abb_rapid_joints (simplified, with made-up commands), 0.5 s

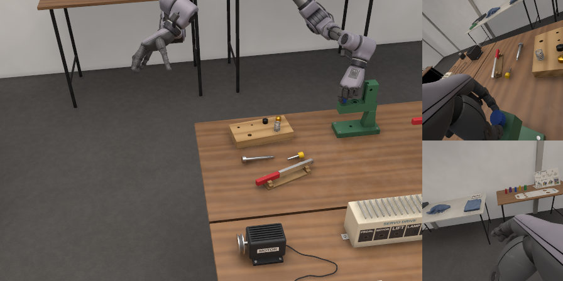R joints 60 0 81 136 103 -82, 723 -307 498, 69 -13 -71, -27 -96 -9, 96, tips 15 -12 123, 26 105 124, 5 106 125, -16 106 122, -40 102 103. L joints 20 36 83 60 -77 -44, 539 449 173, 0 1 -100, -77 64 1, 8, tips 14 -31 124, 22 -64 125, 5 -44 65, -12 -41 58, -27 -38 53. Torso joints 570. Base. Camera 2187 -234 1330, -78 6 -62, 11 99 -4
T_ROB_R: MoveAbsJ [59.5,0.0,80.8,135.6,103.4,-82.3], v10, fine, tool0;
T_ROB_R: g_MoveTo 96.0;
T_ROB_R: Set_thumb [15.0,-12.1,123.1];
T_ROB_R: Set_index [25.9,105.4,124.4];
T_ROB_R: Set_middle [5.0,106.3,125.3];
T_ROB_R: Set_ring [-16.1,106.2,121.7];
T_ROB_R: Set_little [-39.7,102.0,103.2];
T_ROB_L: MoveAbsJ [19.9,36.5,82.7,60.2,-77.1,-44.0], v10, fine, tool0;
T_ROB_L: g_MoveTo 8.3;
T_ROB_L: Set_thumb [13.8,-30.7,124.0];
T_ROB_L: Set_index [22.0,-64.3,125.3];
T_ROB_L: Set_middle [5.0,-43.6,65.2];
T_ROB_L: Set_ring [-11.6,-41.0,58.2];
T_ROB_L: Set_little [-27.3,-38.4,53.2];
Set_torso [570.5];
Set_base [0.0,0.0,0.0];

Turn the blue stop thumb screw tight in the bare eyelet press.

T_ROB_R: MoveAbsJ [59.6,0.0,80.7,135.6,103.4,-82.3], v10, fine, tool0;
T_ROB_R: Set_thumb [15.0,-12.0,123.1];
T_ROB_R: Set_ring [-16.1,106.2,121.8];
T_ROB_L: MoveAbsJ [10.7,31.3,95.4,30.1,-68.4,2.8], v300, fine, tool0;
T_ROB_L: g_MoveTo 12.1;
T_ROB_L: Set_thumb [13.3,-27.9,123.9];
T_ROB_L: Set_index [22.2,-68.1,125.7];
T_ROB_L: Set_middle [5.0,-43.7,67.1];
T_ROB_L: Set_ring [-11.4,-40.6,58.5];
T_ROB_L: Set_little [-27.2,-37.9,54.6];
Set_base [0.0,0.1,0.0];
